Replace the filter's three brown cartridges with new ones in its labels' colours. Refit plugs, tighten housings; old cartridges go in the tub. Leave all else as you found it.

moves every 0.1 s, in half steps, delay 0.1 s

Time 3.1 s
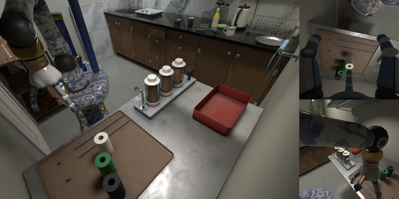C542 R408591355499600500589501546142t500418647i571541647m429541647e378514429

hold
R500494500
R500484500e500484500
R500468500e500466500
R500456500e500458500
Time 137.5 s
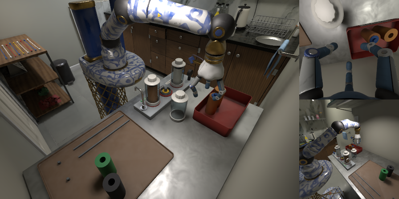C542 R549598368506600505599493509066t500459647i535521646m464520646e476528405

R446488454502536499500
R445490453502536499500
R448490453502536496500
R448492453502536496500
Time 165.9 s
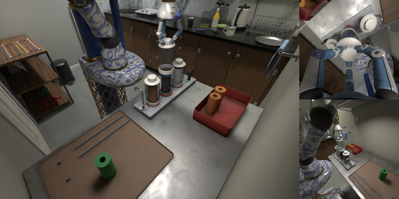C542 R514562420500600500403500525034t500476645i522512645m478513646e435511407

hold
hold
R500526500500488500500
R500554503500474500500
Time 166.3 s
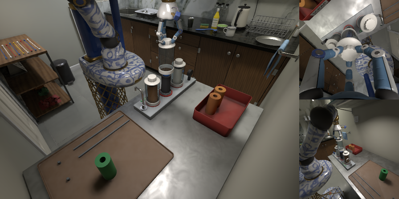C542 R514562421500600500403500525034t500476645i521512645m478513646e435511407

R498570501500470500500
R500580500500470500500
R500584500500470500500
R500584500500472500500
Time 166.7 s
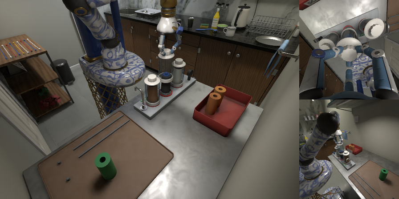C542 R514577421500600500400500504034t500476645i521512645m478513646e436518401

R499570498500482500500
R500554500
R500536500
R498522501
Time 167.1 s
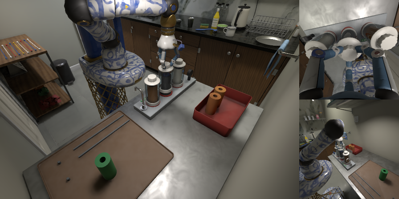C542 R514593421499600500401499490034t500476645i521512645m478513646e437525396

R497510500m535480474
Ri466484477m534482476
R496506501
hold
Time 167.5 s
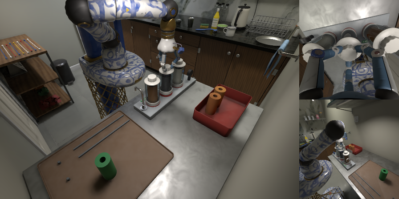C542 R515596421500600500401500490034t500474645i522511645m478511645e438525395

R496506501501504502500
R496506501501524502500
R496504501500548500500
R496504501498574501500e495472521
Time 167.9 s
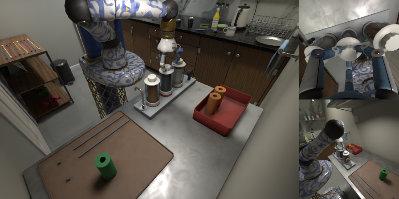C542 R515596421501600500400500502034t500475645i522511645m479512645e437525396

R496504501501596502500
R496502501501608502500
R496502501501610502500
R496502501501608502500
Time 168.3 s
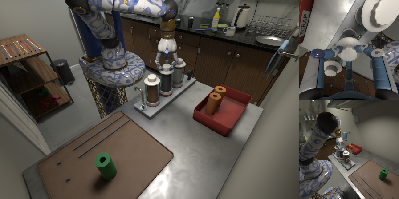C542 R515596421501600500426500568034t500474645i522511645m478512645e437516403

R496502501498608501500
R497502500498610501500e511454551
R498502501501610502500
R497502500501608502500
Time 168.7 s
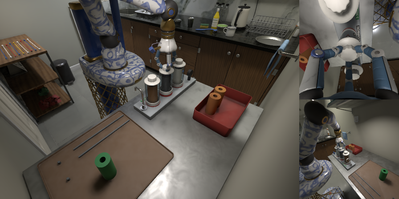C542 R515596421500600500499500600034t500475645i522511645m478512645e438506414

R499502498500608500500
R500502500500608500500
R499502498500608500500
R499502498500610500500e517478549
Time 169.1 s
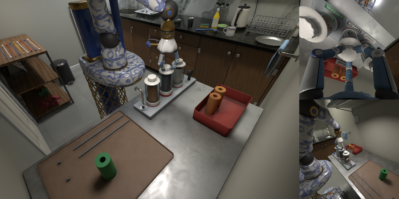C542 R515596421500600500564500577034t500475645i522511645m478513645e441498426

R499502498500610500500i465484477m533479476
R500502497500608500500
R500502497500610500500
R500502497500608500500
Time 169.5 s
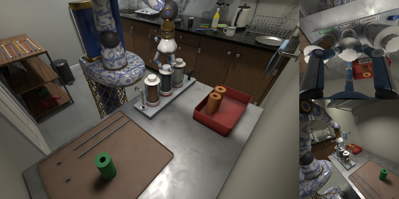C542 R515596421500600500600500495034t500475645i522512645m478513645e445493437

R499502496500608500500
R499502496500608500500
R498502497500608500500e506498513
R498502497500610500500
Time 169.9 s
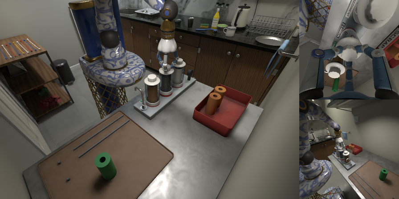C542 R515596421500600500565500424034t500475645i522512645m478513645e448491443

R497502495500610500500
R497502495500610500500
R496502498500608500500i464485477
R496502498500608500500
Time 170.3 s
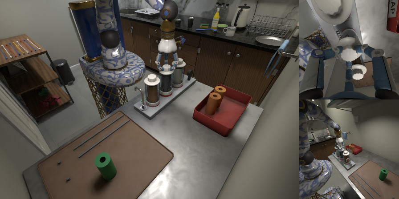C542 R515596421500600500489500401034t500475645i522511645m478512645e450491446

R496502498500608500500
R496502498500608500500
R494502499500610500500
R494502499501610502500
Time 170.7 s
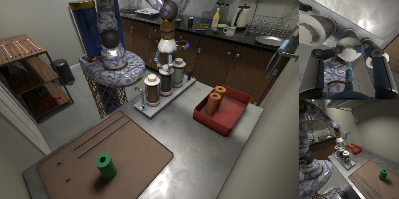C542 R515597421500600500427500432034t500475645i522511645m478512645e451490449

R496502501501602502500
R496500501500572500500
R496500501500542500500
R496500501500528500500
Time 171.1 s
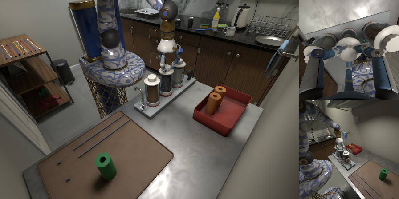C542 R514597421500600500400500499034t500475645i522511645m478512645e452490450

R496500501500524500500
R496500501501524502500
R497500502501526502500
R497500502500526500500
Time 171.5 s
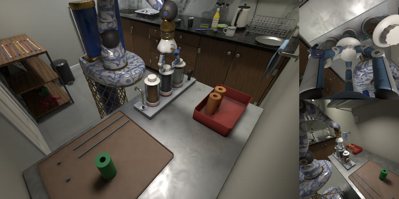C542 R514597421500600500402500518034t500475645i521511645m478512645e452490450

R497502502500524500500
R497502502500522500500e511498519
R498500501500514500500
hold
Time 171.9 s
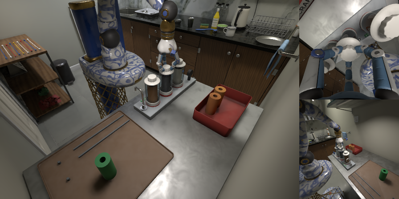C542 R514597421500600500405500533034t500475645i521511645m478511645e453490452

hold
Rt500526487i467485479m533481478
Rt500513495i482493492m517490492
Rt500499500i499500500m500500501
R497498502500494500500i501500500m499500500
R498500501500486500500t500499500i501501500m499501500
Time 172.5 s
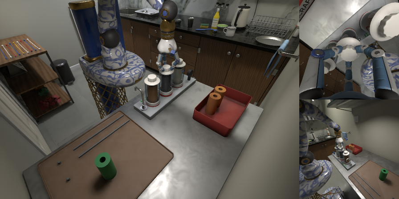C542 R514597421500600500406500535036t500474645i522512645m477512645e453490453

R500500500500472500500t500499500i501501500m499501500
R500498500500454500500t500498500i502502500m498502500
R500498500500428500500t500494500i507504500m495505500
R502498499500408500500t500493501i507504501
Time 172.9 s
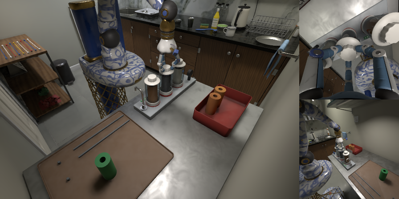C542 R514597421500600500402500519040t500471646i523513645m475512646e453490453

R502498499500400500500t500495501m496504501
R500498500500400500500
R500498500500398500500
R500500500500398500500
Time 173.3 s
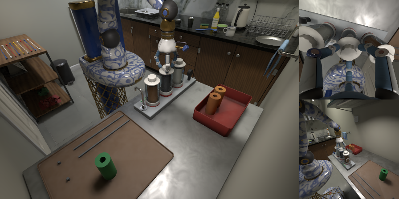C542 R514596421500600500413500451054t500465646i530517646m470517646e453490452

R500500500500400500500i500501500
R500500500499400498500
R500500500499400498500
R500500500500398500500
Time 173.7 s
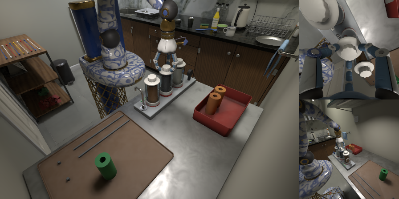C542 R514596421500600500481500402055t500464647i530517646m470518647e452490452

R500500500500398500500
R500500500500398500500
R499498498498398501500
R499500498498398501500
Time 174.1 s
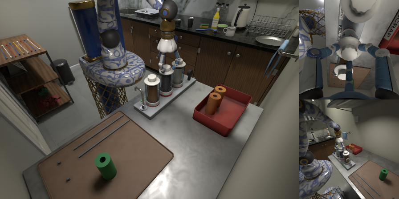C542 R514596421500600500556500417055t500464647i530518646m470518647e452490451

R500500500500398500500
R500500500500400500500
R500500500500398500500
R500500500500398500500
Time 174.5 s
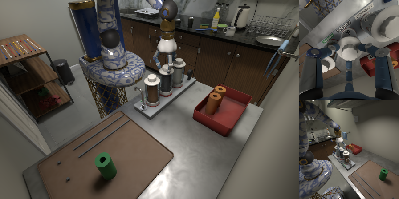C542 R514596421500600500598500480055t500464647i530518646m470518647e452490450

R500500500500398500500
R500500500500398500500
R500500500500398500500e492502489
R500500500500400500500
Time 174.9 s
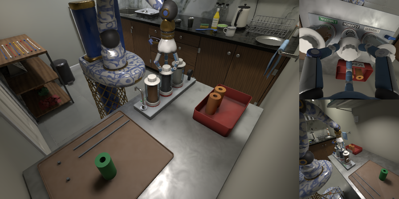C542 R514596421500600500583500555055t500464647i530518646m470518647e451490449

R500498500500400500500
R500498500499398498500
R500500500499398498500
R498500501498398501500
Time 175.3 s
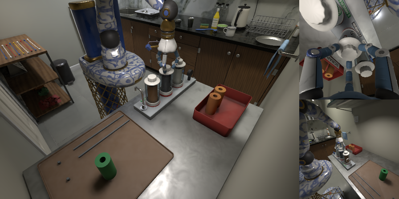C542 R514596421500600500521500598055t500464647i530518646m470518647e450491447

R500500500498400501500
R500500500500400500500e492502481
R499500498500398500500
R499500498500400500500
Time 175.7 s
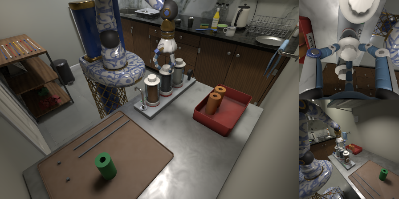C542 R514596421500600500446500584055t500464647i530518646m470518647e449491444

R500502503500402500500e483512461
R498502501501408502500e462532407
R498500497500440500500e465534412
hold
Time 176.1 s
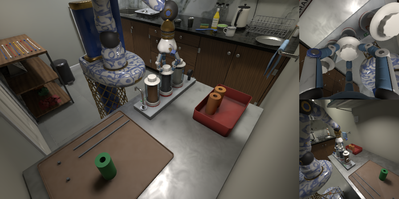C542 R514597421499600500403499525055t500464647i530518646m470518647e444495432

R501498504
hold
Rt500502500i499499500m502499500
R500500500502502499500t500508500i494496500m507496500e499504491
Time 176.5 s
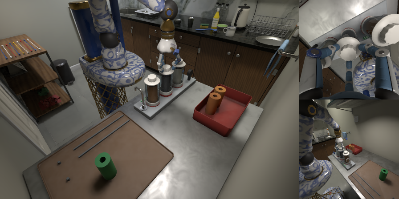C542 R514596421500600499401500516055t500464647i530518646m470518647e442496428

R501500502500506500500t500512500i490494500m510494500e496506488
R499502498500508500500t500511500i490494500m510494500e498508490
R500500500500508500500t500506498i492495497m508495497e496506488
R497500500500524500500t500516492i481489489m521488488e497508485
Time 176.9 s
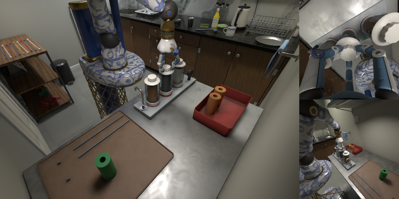C542 R514596421500600500402500520038t500472647i523513647m477514647e441498426

R499502498501544502500t500527485i469482478m532480477
R500500500501568502500t500530483i467482476m534479474
R500500500500592500500i469482478
R500498500500602500500
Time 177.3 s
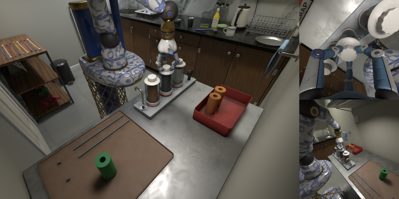C542 R514597421500600500409500542034t500474646i521512645m479513646e442497427

R499498498500602500500t500528485m533478476
R499498498500602500500
R499498498498602501500
R499498498498602501500
